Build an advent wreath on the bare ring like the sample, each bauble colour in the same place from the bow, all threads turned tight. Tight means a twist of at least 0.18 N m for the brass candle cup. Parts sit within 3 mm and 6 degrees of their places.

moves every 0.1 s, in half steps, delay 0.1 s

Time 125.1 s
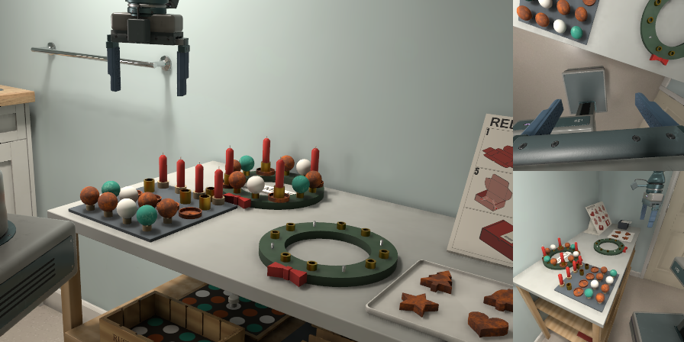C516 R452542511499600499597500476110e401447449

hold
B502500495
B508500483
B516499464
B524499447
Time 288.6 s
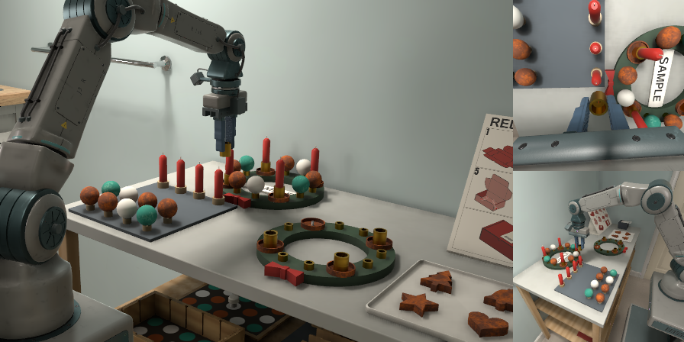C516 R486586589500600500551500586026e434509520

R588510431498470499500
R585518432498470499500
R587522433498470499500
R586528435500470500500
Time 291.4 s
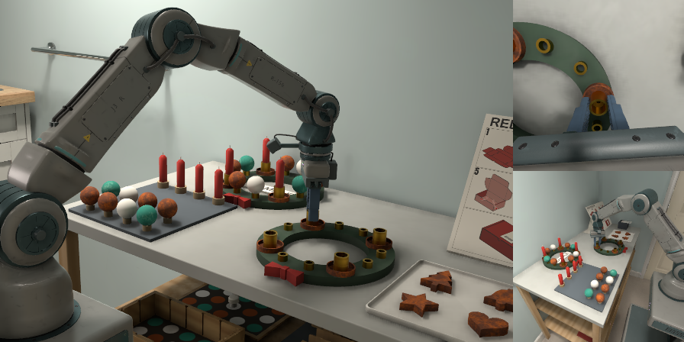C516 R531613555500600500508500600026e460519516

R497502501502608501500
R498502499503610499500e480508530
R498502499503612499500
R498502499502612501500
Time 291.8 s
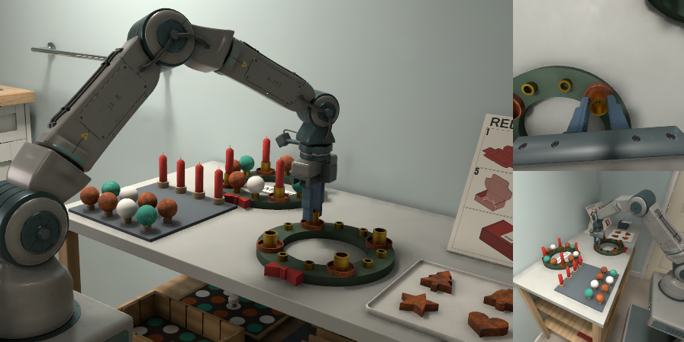C516 R531613555501600500575500566026e456520521

R498502499502612501500
R498502499502612501500
R497502498502612501500e482514529
R497502498502610501500
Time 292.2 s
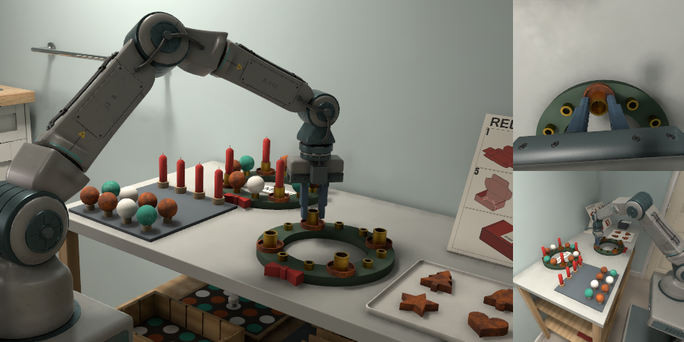C516 R531613555500600500600500494026e453523526

R497502498500610500500
R496502500500612500500
R496502500500612500500e482518529
R496502500502612501500
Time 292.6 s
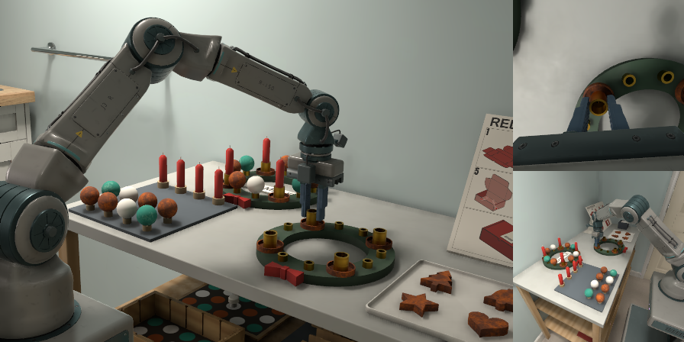C516 R531613555501600500567499426026e451526531

R496502500502610501500
R494502499502610501500e484522527
R496502500502612501500
R496502500502612501500
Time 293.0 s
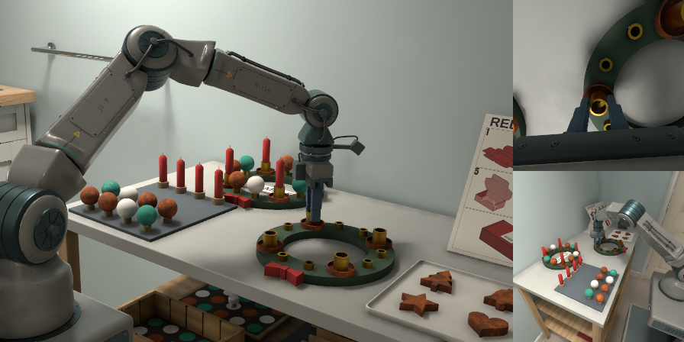C516 R531613555501600500496500400026e448530536

R495502501502610501500e488526528
R495502501502610501500
R495502501502612501500
R495502501502612501500
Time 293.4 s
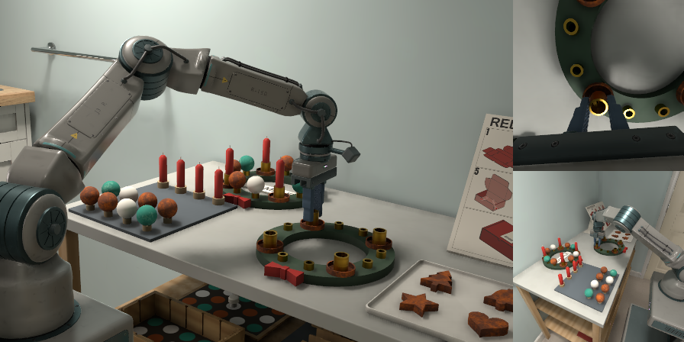C516 R531613555501600500427500432025e445535541

R498502499502612501500e492528521
R498502499502610501504
R497502498502612501500
R497502498503604499500e491526518
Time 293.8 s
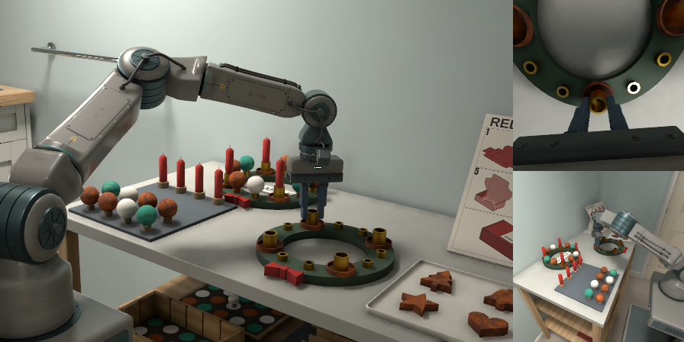C516 R531613555500600500400500503024e444540545

R497502498501568498500
R497502498500528500500
hold
hold
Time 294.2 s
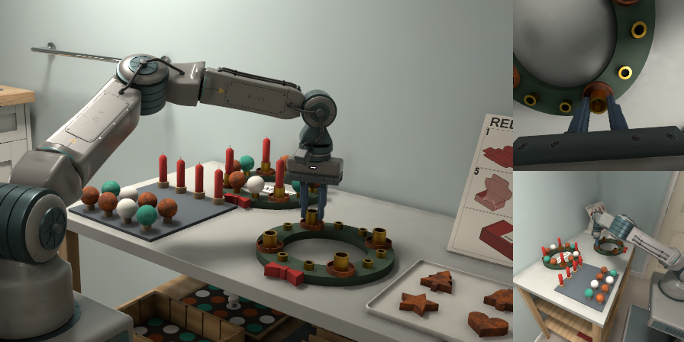C516 R531613555500600500405500532024e444543547

R500498500
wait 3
R500500500500500500511
hold
hold
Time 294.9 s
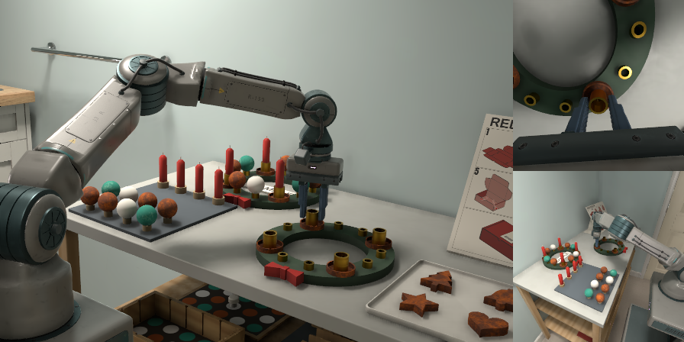C516 R531613555500600500405500532035e444543547

hold
R498500499500498500500
R498500499500466500500
R497500498498424499500
R498500496498396499500e502476485
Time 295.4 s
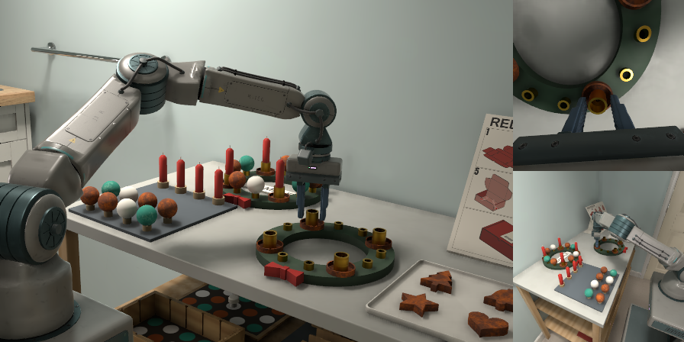C516 R531613555500600500400500508035e444541545

R498500499498390499500
R500500500499390502500
R500500500499388502500e510476480
R503500499500388500500
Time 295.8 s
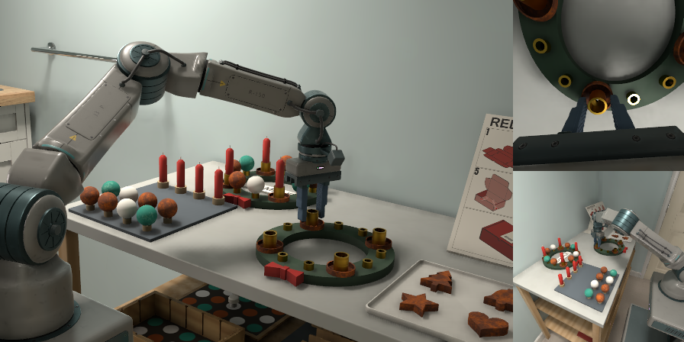C516 R531613555500600500424500435035e445536541

R499500502498390499500
R500498500498390499500
R500498500498390499500e511478478
R500500500500388500500
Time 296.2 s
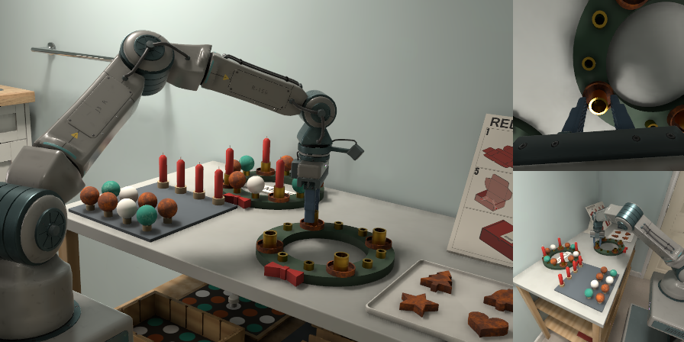C516 R531613555501600500492500400035e447530537

R500500500497388501500
R501500498497390501500e513482478
R500500500498390499500
R500500500500390500500
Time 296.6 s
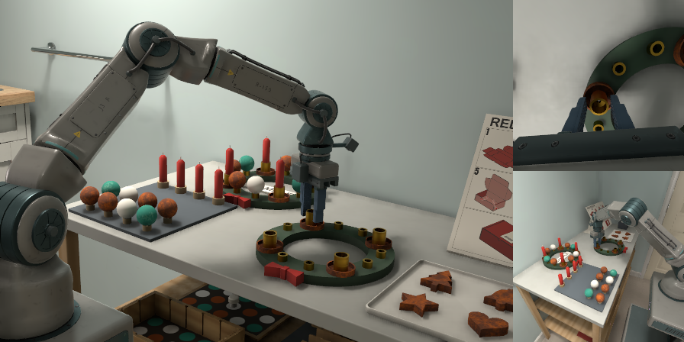C516 R531613555500600500565499424035e450526532

R500498500500390500500e513484475
R501500498498390499500
R500500500498388499500
R500498500497390501500
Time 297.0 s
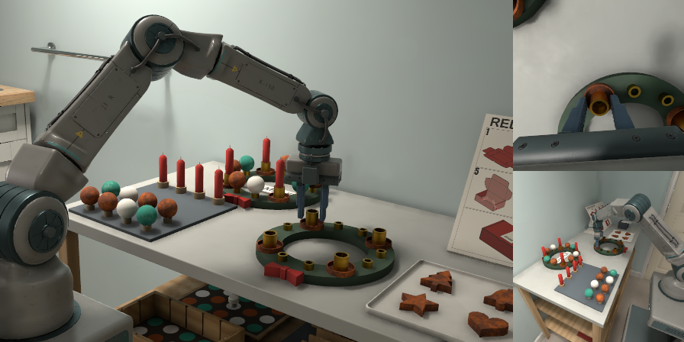C516 R530613555501600500600499492035e453523526

R500498500497390501500
R500500500498390499500e513490478
R500500500500390500500
R500500500500390500500
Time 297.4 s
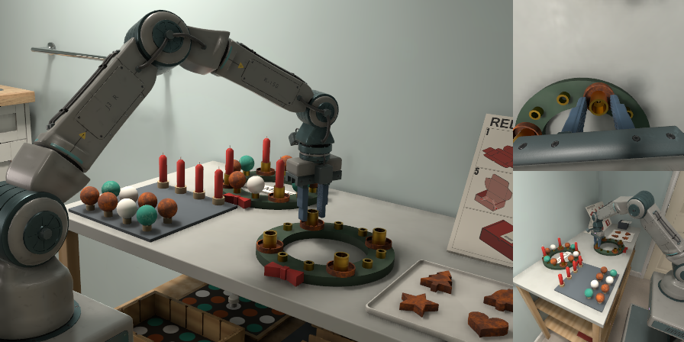C516 R530613555500600500576500564035e456520521

R500500500498392499500
R501500498498424499500
R500500500500466500500
hold
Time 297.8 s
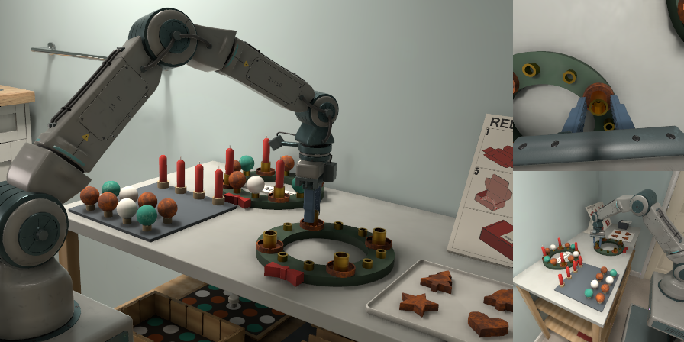C516 R531613555501600500533500595035e459519517

hold
R500500500500500500495
hold
R500500500500500500495
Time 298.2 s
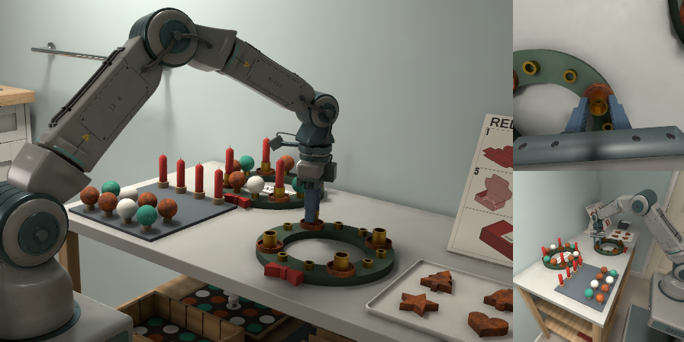C516 R531613555500600500532500595030e459519517

hold
R500500500500500500495
hold
R500500500500504500495
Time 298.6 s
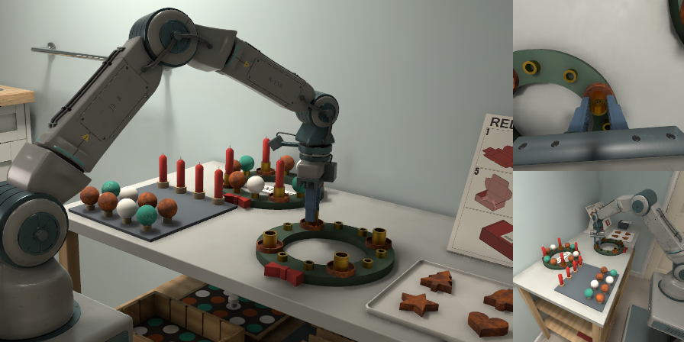C516 R531613555500600500532500595024e459519517

R500500500500536500504e492504514
R500500500502578501500
R500500500502604501500
R499500502502610501500
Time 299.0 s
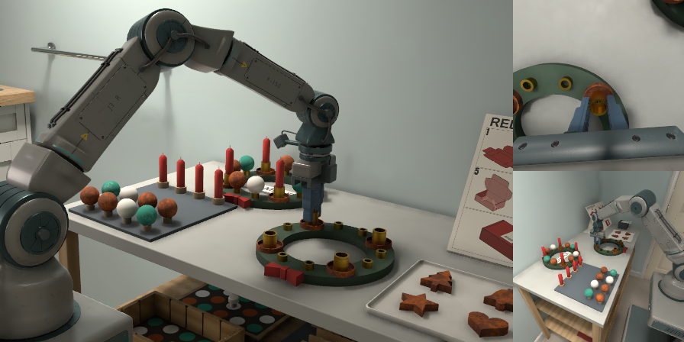C516 R531613555500600500570500571024e457520520

R499500502502610501500e482512529
R499500502503610499500
R500500500503610499500
R500500500503612499500
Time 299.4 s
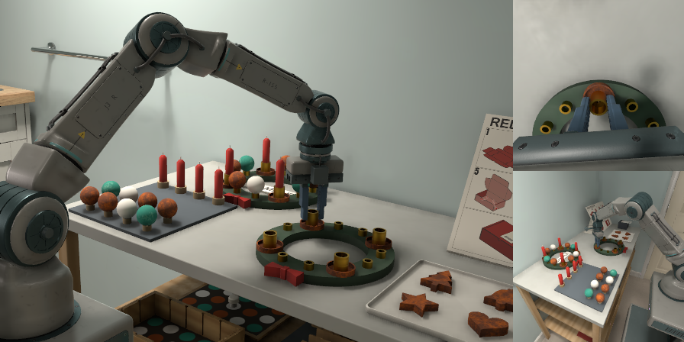C516 R531613555500600499600500501024e454523526

R500500500503612499500e481516528
R498500499503610499500
R497500501501610498500
R497500501501610498500
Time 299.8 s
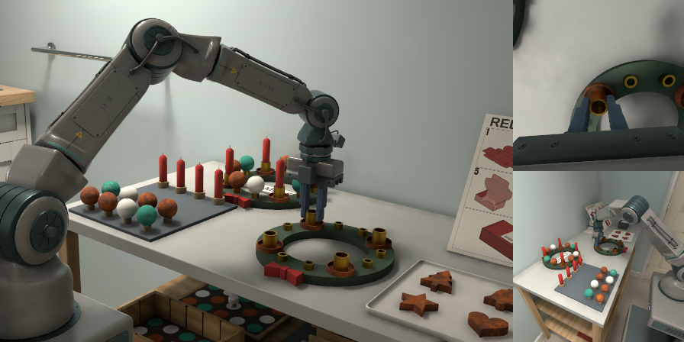C516 R531613555500600500571500430024e450526531

R497500501500612500500e485520528
R497500501500612500500
R497500501502610501500
R497500501503610499500e486522524
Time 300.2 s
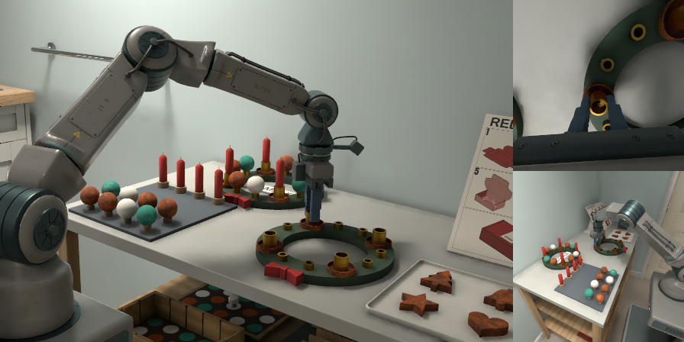C516 R531613555500600500500500400024e448530536

R497500501503610499500
R497500501503610499500
R497500501502610501500e490526524
R497500501503612499500
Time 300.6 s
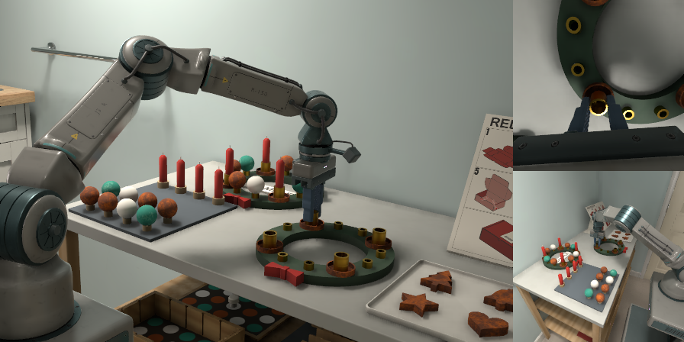C516 R531613555500600499430500429024e446535541

R499500502503612499500
R499500502503610499500
R499500502503610499500e493526519
R499500502503608499500
